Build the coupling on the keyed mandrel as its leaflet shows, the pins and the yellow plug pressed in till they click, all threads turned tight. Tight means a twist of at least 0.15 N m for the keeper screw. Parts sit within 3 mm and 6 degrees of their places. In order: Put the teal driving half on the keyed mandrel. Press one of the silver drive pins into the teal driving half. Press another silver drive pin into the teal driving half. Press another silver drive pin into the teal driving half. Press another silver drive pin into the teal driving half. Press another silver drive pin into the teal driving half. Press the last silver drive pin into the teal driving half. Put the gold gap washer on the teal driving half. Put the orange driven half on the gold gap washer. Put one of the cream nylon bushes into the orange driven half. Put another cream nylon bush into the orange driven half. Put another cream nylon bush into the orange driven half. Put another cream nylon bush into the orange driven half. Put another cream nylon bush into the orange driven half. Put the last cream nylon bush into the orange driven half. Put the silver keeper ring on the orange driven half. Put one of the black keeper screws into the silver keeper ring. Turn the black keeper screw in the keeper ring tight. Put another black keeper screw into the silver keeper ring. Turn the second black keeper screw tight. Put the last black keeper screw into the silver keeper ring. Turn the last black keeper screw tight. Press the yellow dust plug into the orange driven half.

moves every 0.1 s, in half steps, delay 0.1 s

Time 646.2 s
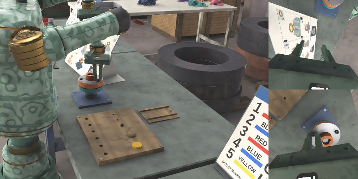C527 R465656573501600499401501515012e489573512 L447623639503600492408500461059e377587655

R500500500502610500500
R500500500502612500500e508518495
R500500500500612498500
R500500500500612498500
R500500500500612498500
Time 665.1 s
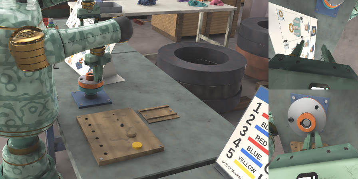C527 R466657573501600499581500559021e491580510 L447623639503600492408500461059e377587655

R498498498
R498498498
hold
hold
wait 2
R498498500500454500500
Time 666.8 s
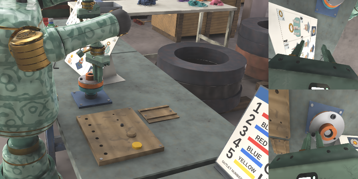C527 R465657573501600499413502550017e489574512 L447623639503600492408500461059e377587655

R500500498500390502500
R500498500500390502500
R500498500498388500500
R500500500498388500500
R498500500500396500500
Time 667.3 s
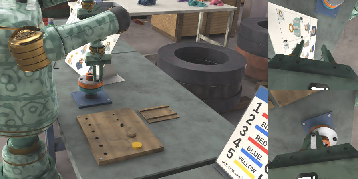C527 R466657573501600499413500450017e488572512 L447623639503600492408500461059e377587655

R498498500500436502500
R500498498500476500500
R500500498500496500500
R500500498500500500483
hold
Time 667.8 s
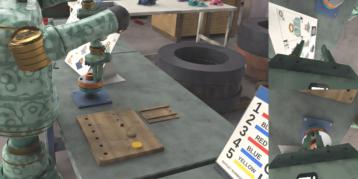C527 R466657573501600499432500427013e488571512 L447623639503600492408500461059e377587655

hold
hold
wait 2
R500500500500548500500
R500500500500594500500
R500500500502610498500
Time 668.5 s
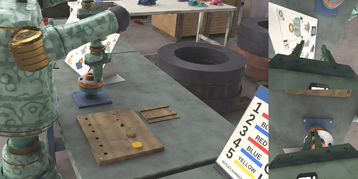C527 R466657573501600499416500446011e488572512 L447623639503600492408500461059e377587655

R500500500502610498500
R500500500502610498500
R500500500500612500500
R500500500500612500500
R500500500502610498500
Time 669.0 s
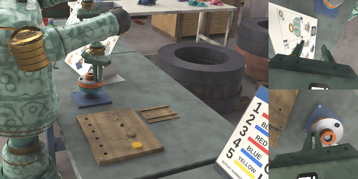C527 R465657573500600499411501545011e489573512 L447623639504600492408500461059e377587655

R500500500502612498500
R500500500500608498500
R500500500500458500500
hold
hold
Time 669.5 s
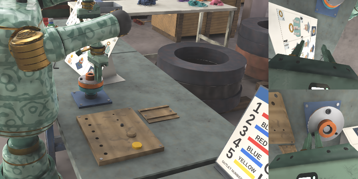C527 R466657573501600500431501572011e489574511 L447623639503600492408500461059e377587655

hold
hold
R498500498500520500500
R498500498500538500500
R500500498500530500500
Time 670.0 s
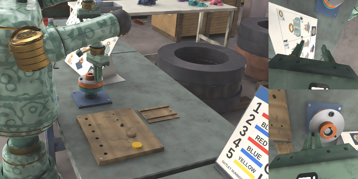C527 R466657573501600500437501577011e489574511 L447623639503600492408500461059e377587655

R500500500
hold
R500500500500502500500
R500500500500510500500
R500500500500548500500
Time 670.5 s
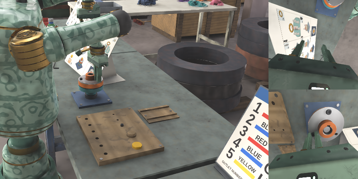C527 R465657573501600500444501583011e489575511 L447623639503600492408500461059e377587655

R500500500500582500500
R500500500500562500500
R498500500500524500500
hold
hold
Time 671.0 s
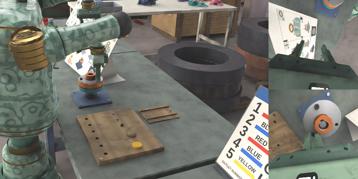C527 R466657573501600499483501599012e490576511 L447623639503600492408500461059e377587655

R498500500500526500500
R498500500500548500500
R500500500500538500500
hold
hold
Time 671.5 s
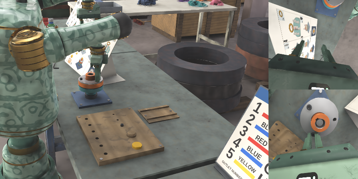C527 R465657573500600499507501600012e490577511 L447623639503600492408500461059e377587655

hold
R500500500502526498500
R500500500502550498500
R498500500500538500500
hold
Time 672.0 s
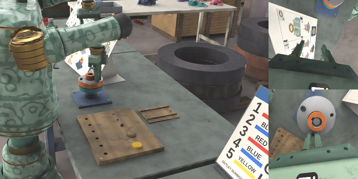C527 R466657573501600500529500596011e490577511 L447623639503600492408500461059e377587655

hold
R500500500500514500500
R500500500500524500500
R500500500500518500500
R500500500500508500500
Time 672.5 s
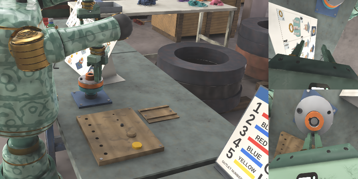C527 R466657573501600499541501591011e490578511 L447623639503600492408500461059e377587655

hold
hold
R500500500502502500510
R500500500502502500506
hold
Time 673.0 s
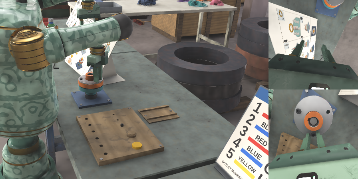C527 R466657573501600500542500591018e491578510 L447623639503600492408500461059e377587655

hold
R500488498500498500500
R502472496500494500500
R506464483498478500500
R515468466498456500500
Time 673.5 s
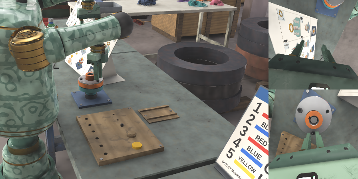C527 R466653572501600500539500592017e491576510 L447623639503600492408500461059e377587655

R523484451500434500500
R530506441500416500500
R533522432498406500507
R533528432498404500500
R533530432500404502500
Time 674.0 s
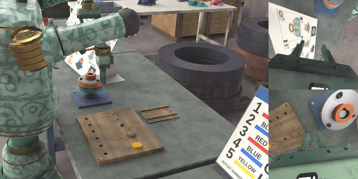C527 R473654558501600500469501595024e497571498 L447623639504600492408500461059e377587655

R533530430500402502500
R533530430500402500500
R533528432498404500500
R533528432498404500500
R533530432500402500500
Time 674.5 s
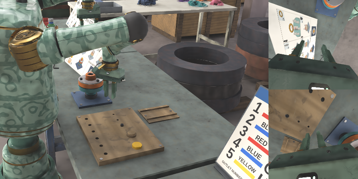C527 R482662539500600500406500534024e502570482 L447623639504600492408500461059e377587655

R533530430500402500500
R533528430500404500500
R533528434500404500500e506512439
R532528436500408500500e507538429
R526526445498424500500e505544433
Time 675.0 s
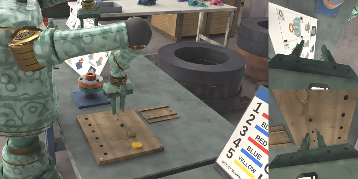C527 R491670521500600501415500447024e504571467 L447623639504600492408500461059e377587655

R518522460498446500500e501538452
R510514477500468498500e499522474
R503506492500486498500e501508486
Re500506500
hold
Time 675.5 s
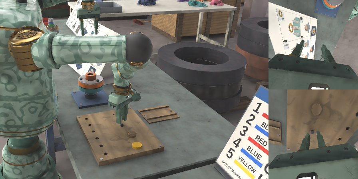C527 R495674514500600500440500420024e505579455 L447623639503600492408500461059e377587655

hold
hold
R502510500
R504522502
R502522500500498502500
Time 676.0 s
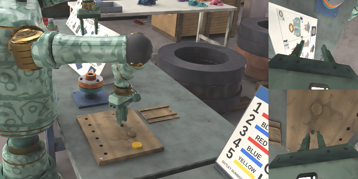C527 R495676514500600500439500421024e505579455 L447623639503600492408500461059e377587655

R500516500
R500508500
R498502500500500498476
hold
hold
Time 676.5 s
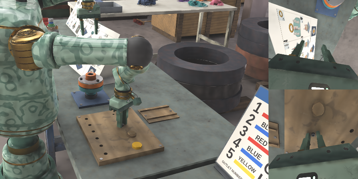C527 R495679514500600500440500420011e505582456 L447623639503600492408500461059e376587655

hold
R500498498
R500490498
R500480500
R498470504
R495462511500496500500
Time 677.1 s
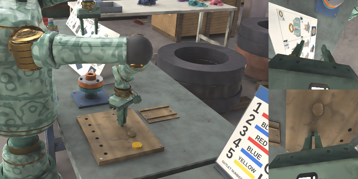C527 R495676514500600500440500420011e505580456 L447623639503600492408500461059e376587655

R485462528500486502500
R477466551500476500500
R467464570500468500500
R461460585500462500500
R457458589500460500500
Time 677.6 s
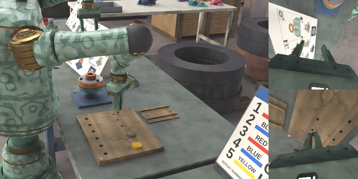C527 R490666526500600500457500410011e505575464 L447623639503600492408500461059e377587655

R459458589500460500500
R459458589502458502500
R459460589502458502500
R457460589500460500500
R457458589500460500500
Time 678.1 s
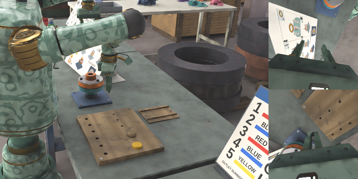C527 R479655551500600500494500400011e500569487 L447623639503600492408500461059e377587655

R459460589502458500500
R459464589502458500500
R457472589502458500500
R457482591500458500500
R457494591500458500500
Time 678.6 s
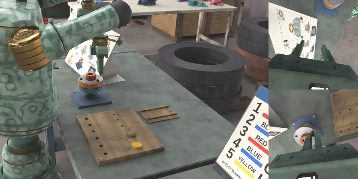C527 R467646575500600499533499406011e489566509 L447623639503600492408500461059e377587655

R461504585502462500500
R470518563504472500500
R482528538502482500500e477542531
R494532517e495544513
R500528504502498500500e504532504
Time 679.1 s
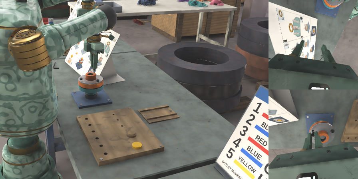C527 R459650592500600499557499418011e476574525 L447623639503600492408500461059e377587655

R502514500e504514500
R500504498e502506500
Re500502502
hold
hold
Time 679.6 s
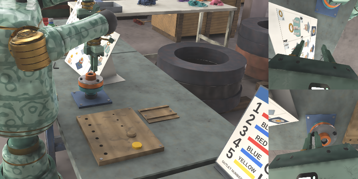C527 R459653592500600500557500418011e476578525 L447623639503600492408500461059e377587655

R500500498
R498504496
R495506494500500498500
R495508494
R496510496
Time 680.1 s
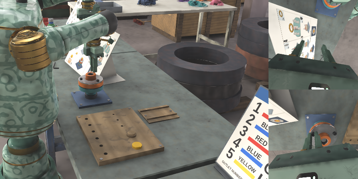C527 R459654592501600500557499418011e477578525 L447623639503600492408500461059e377587655

R498510498
R498510500
R500508500
hold
hold
R500506500500544500500
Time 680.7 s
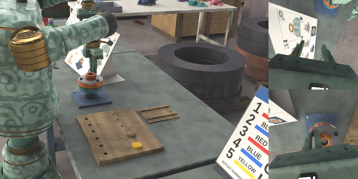C527 R458656592501600500557500418011e477580526 L447623639504600492408500461059e377587655

R500506500500588500500e504516498
R500506500500606500500
R500506498500610500500
R500504498500610500500
R500504498500608500500
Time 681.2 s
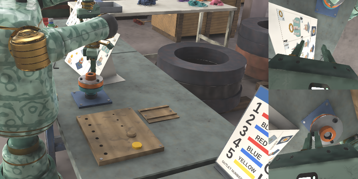C527 R458656592500600500479500402011e477582525 L447623639504600492408500461059e377587655

R500504498500608498500
R500504498500610498500
R500504498500610500500
R500504498500610500500
R500504498500610500500
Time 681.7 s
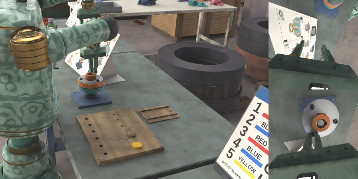C527 R458656592501600500410500456011e478583525 L447623639503600492408500461059e377587655

R500504498500608500500e506520495
R500504498500608498500
R500504498500610498500
R500504498500610500500
R500504498500610500500
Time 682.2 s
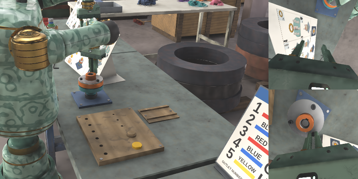C527 R458656592501600499421501561011e479588524 L447623639503600492408500461059e377587655

R500504498500610500500
R500504500500610500500
R500504500500608500500e502524498
R500504500500608498500
R500504500500610500500
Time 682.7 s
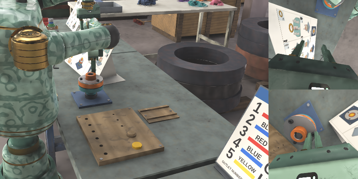C527 R459656592500600499510501600011e479592524 L447623639503600492408500461059e377588655

R500504500502610500500
R500504500502610500500
R500504500500602500510
R500504500500564500506
R498502500500516500500
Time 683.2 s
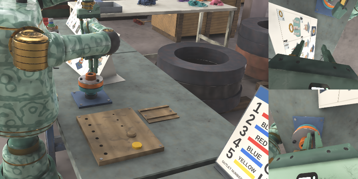C527 R459656592501600500584500555021e479596523 L447623639504600492408500461059e377587655

R500498498500458500500
R500498498500412500500
R500498498500392500500
R500498500500388500500
R500498500500388500500e498488502
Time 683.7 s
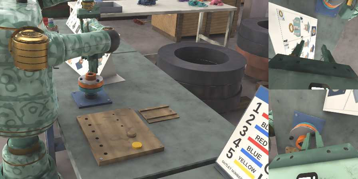C527 R459657592501600500543500590017e479592524 L447623639503600492408500461059e377587655

R498500500500388500500
R498500498498388502500
R500498498498388500500
R500498500500390500500
R500498500500390500500
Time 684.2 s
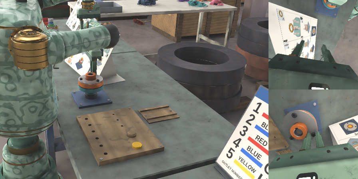C527 R459657592501600499443501582017e478588524 L447623639503600492408500461059e377587655

R500498498500388502500
R500498498500388502500
R500500500500388500500
R500500500500390500500
R500498500500390500500e500496500
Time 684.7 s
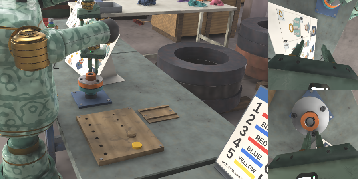C527 R458657592501600500400501503017e478585525 L447623639503600492408500461059e377587655

R498498498500388502500
R500500498498388502500
R500498500500388500500
R500498500500388500500
R498498498500390500500
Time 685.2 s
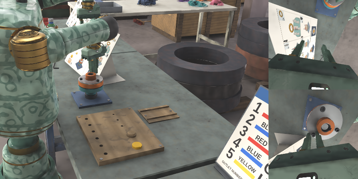C527 R459656592501600500447500415017e477583525 L447623639503600492408500461059e377587655

R500498498500390500500
R500500498498388500500
R500500500498388500500
R498498500500396502500
R500498500500434500500
